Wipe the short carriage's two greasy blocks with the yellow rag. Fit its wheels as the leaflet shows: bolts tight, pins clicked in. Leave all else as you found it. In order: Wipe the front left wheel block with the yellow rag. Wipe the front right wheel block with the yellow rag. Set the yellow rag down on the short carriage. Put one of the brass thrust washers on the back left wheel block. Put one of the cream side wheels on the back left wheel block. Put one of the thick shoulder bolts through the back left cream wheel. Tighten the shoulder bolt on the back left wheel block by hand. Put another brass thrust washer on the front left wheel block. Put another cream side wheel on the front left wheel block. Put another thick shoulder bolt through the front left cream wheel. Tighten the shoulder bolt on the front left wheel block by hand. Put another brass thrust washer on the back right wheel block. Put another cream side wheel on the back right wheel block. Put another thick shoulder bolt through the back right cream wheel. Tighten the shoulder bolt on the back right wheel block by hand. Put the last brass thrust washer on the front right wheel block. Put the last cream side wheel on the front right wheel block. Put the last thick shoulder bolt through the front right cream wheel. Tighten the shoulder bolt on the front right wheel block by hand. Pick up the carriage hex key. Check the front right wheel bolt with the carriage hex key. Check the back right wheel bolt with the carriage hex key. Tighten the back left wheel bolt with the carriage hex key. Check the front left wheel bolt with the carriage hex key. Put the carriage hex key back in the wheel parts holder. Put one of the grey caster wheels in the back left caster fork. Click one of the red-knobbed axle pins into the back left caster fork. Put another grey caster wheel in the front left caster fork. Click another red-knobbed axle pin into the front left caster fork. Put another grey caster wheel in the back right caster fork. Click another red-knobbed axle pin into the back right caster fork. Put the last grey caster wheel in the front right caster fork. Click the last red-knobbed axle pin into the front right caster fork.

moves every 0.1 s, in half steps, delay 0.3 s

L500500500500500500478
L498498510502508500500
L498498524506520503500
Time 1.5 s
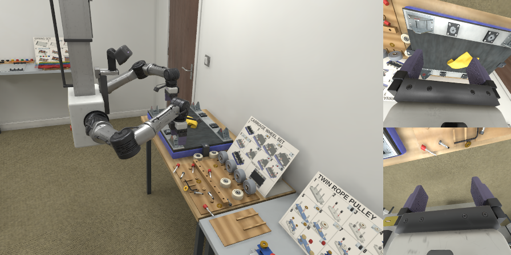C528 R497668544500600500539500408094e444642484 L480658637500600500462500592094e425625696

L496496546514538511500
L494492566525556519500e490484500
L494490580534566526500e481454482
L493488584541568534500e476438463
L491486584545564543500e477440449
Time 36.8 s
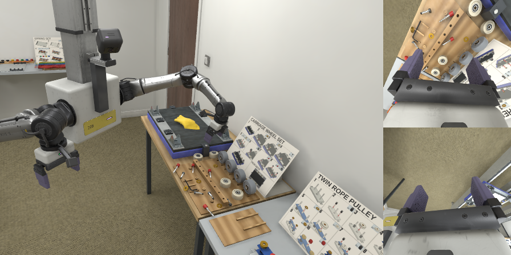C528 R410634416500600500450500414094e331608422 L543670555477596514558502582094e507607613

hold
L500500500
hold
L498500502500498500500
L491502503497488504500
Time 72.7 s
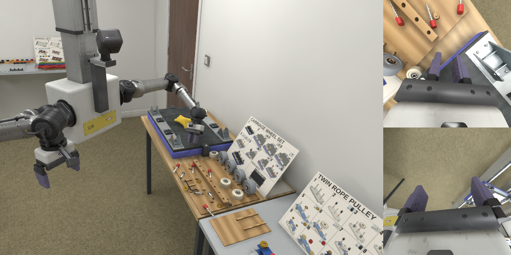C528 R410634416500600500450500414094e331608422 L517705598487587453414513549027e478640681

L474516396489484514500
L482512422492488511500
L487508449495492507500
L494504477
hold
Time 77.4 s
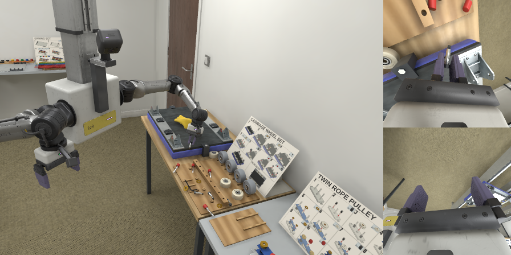C528 R410634416500600500450500414094e331608422 L516705602478595476403480510015e481640678

L527470631534490502500
L527470631534490502500
L527468631536488502500
L527470633536488500500
L527478633537490498500
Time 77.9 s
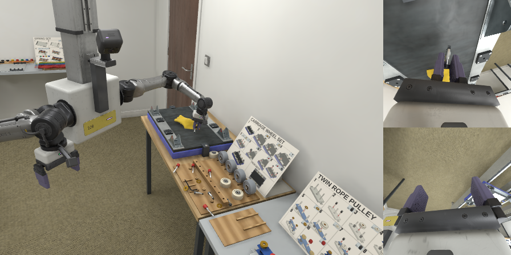C528 R410634416500600500450500414094e331608422 L523697637475597504403476493015e472635686

L527484635537490498500
L527492635537490498500
L529498635537490497500
L529502635537492497500
L529504631537492497500
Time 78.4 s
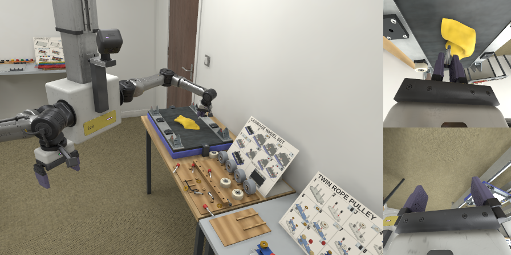C528 R410634416500600500450500414094e331608422 L530690672473591532405481475015e468633689

L527506623534492494500
L523508608530494493500
L515510576523498496500
L510510545514500499500
L507508519
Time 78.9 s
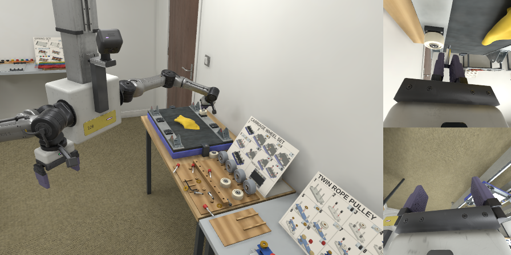C528 R410634416500600500450500414094e331608422 L537690707471578556408494462015e471635687

L503504507
hold
hold
L500504502502500500500
L500510502
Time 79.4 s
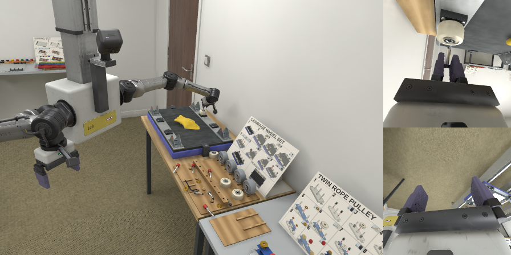C528 R410634416500600500450500414094e331608422 L539692719472572564408500460015e474637684

L500514502502500498500
L498514500
L500512500
L500508500
L500504500
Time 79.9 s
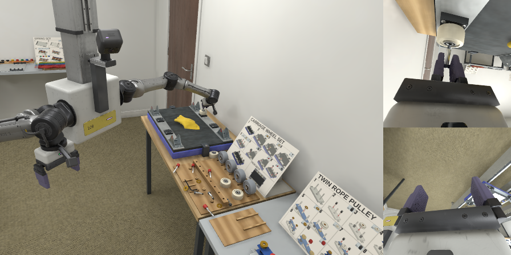C528 R410634416500600500450500414094e331608422 L539694719472571565408501460015e474638684

hold
hold
L500506500
L500512500
L500516498
L500514500
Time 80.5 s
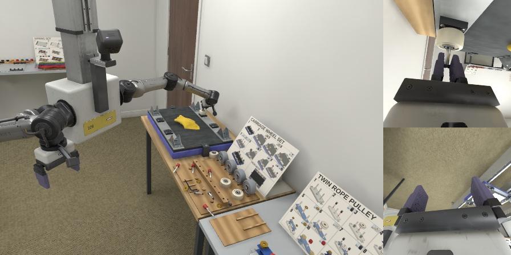C528 R410634416500600500450500414094e331608422 L539696719472571565408501460015e474638684

L500508500
hold
hold
hold
L500500502500500500512
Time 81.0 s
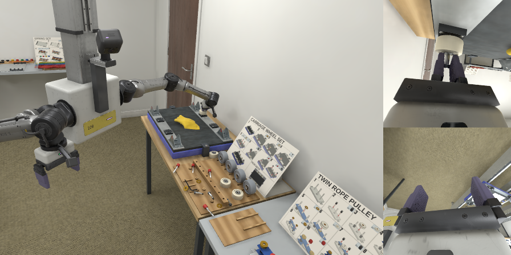C528 R410634416500600500450500414094e331608422 L539699719472571565408501460015e475639683

hold
L500500500
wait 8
L500498500
L500492500500498500500
L500482500499494496500
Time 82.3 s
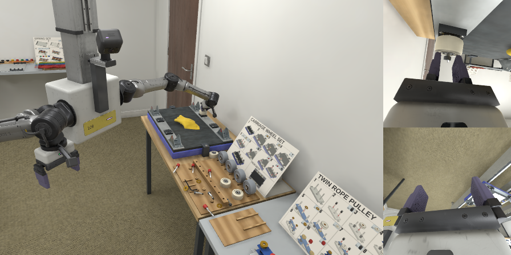C528 R410634416500600500450500414094e331608422 L539699719473571565408501460027e475639683

L500478502493486484500
L500480502485474471500
L499486504479462460500
L499494504472450452500
L498500502466442451500
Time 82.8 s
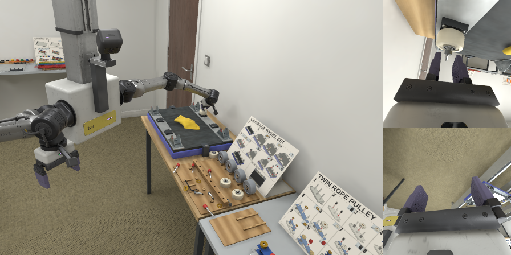C528 R410634416500600500450500414094e331608422 L539696719473575560412506453027e474638684

L498500502463436455500
L500500502462436461500
L502498500463438469500
L500498500468448476500
L500498500477464484500
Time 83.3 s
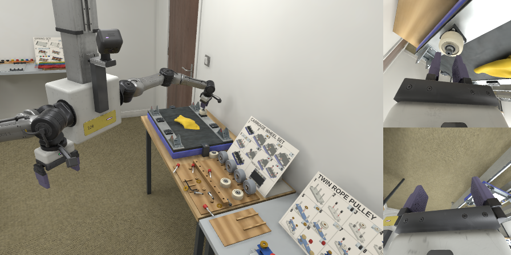C528 R410634416500600500450500414094e331608422 L539694720488596525453516413027e467633689

L498498502485478491500
L500500500
hold
hold
hold
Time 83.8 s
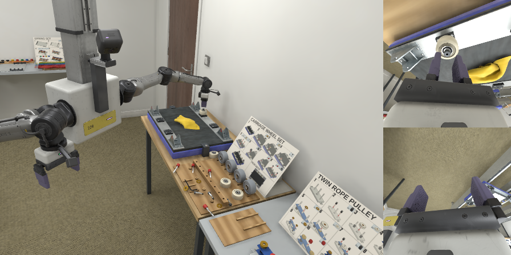C528 R410634416500600500450500414094e331608422 L538694720500600500489500401027e464632691

L500510500500500500497
L498520502
L498528500
L498530502
L500524500
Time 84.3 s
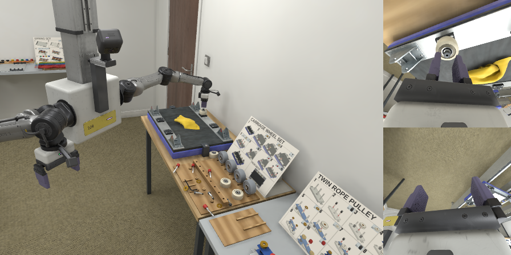C528 R410634416500600500450500414094e331608422 L539695720500600500489500401027e464632691

L500516500
hold
L500502500
hold
hold
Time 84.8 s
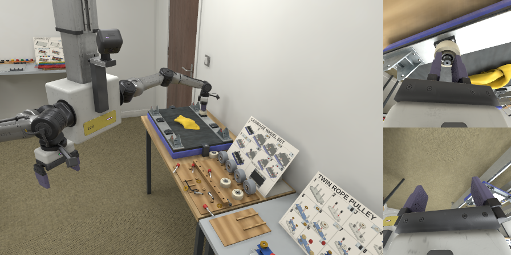C528 R410634416500600500450500414094e331608422 L538702720500600500489500401024e466633690

L500500500500500500476
hold
hold
hold
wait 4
L500500500500520500500
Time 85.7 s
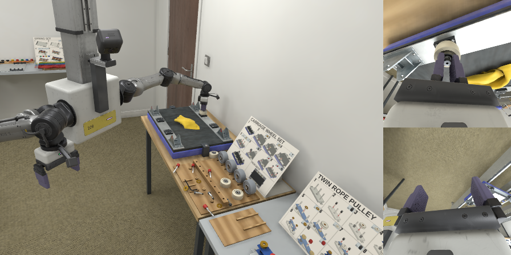C528 R410634416500600500450500414094e331608422 L538702720500600500489500401016e466633690

L500500500500556500500
L500502500500588500500
L500502500500606500500
L500502500500616500500
L500502500500620500500
L500500500500620500500
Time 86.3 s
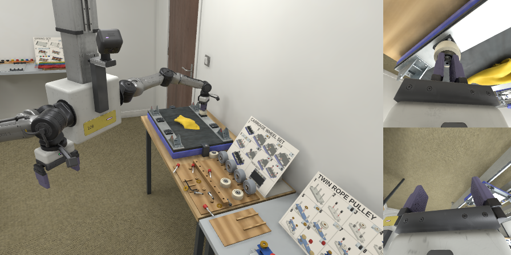C528 R410634416500600500450500414094e331608422 L538702720500600500462500407015e466633690

L500500500500618500500
L500500500500618500500
L500500500500620500500
L500502500500620500500
L498502500500620500500
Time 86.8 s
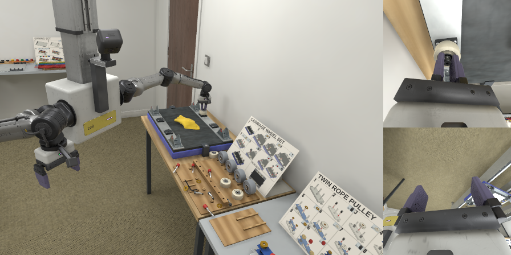C528 R410634416500600500450500414094e331608422 L538702720500600500400500501015e466633690

L498502500500620500500
L498502500500620500500
L498502500500620500500
L498502500500620500500
L498502500500620500500
